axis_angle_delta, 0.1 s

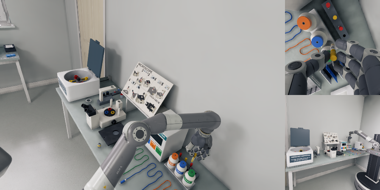R 56 -690 1023, 0 -3 -100, -55 -84 3, 12, tips 0 -16 176, 30 14 177, 0 18 179, -30 14 177. Base. Camera -214 31 1844, 62 -55 -56, -59 -80 12

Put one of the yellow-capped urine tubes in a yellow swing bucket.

position: 2.8 4.6 1.7; rotation: 0.05 0.05 1.00 11.7; gripper: 0.0; thumb: 0.0 0.2 -0.1; index: 0.0 0.0 0.0; middle: 0.0 -0.5 -0.2; ring: 0.0 0.0 0.0
base: 0.0 0.0 0.0
